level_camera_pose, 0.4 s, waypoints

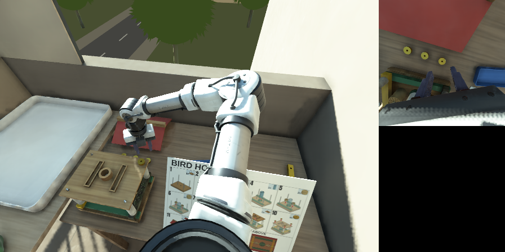R -193 614 439, -1 100 1, 95 1 32, 42. Base. Camera 717, 0 73 68, 100 0 0
R452653360499600501595501532042 B500500500

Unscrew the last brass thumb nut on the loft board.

R453633352500600500600500490042
